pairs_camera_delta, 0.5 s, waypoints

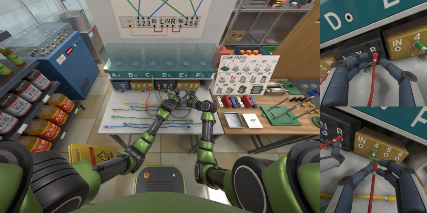R 217 -97 828, -1 -57 82, 90 -36 -23, 7, tips 0 -8 145, 12 19 147, -12 12 146. L 92 -132 840, -9 -68 73, 91 24 34, 26, tips 0 23 145, 12 -21 147, -12 -21 147. Base. Head 0 55. Camera 1503, 0 -57 -82

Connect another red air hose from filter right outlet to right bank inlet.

R: position x=-6 y=+0 z=-3 grip=-7 thumb thumb_x=+0 thumb_y=+14 thumb_z=-6 index index_x=+0 index_y=+0 index_z=+0 middle middle_x=+0 middle_y=-19 middle_z=-8 | L: position x=-30 y=+51 z=-84 rotation rx=-0.8 ry=-3.8 rz=-7.0 grip=-1 thumb thumb_x=+0 thumb_y=+0 thumb_z=+0 index index_x=+0 index_y=+1 index_z=+0 middle middle_x=+0 middle_y=+0 middle_z=+0
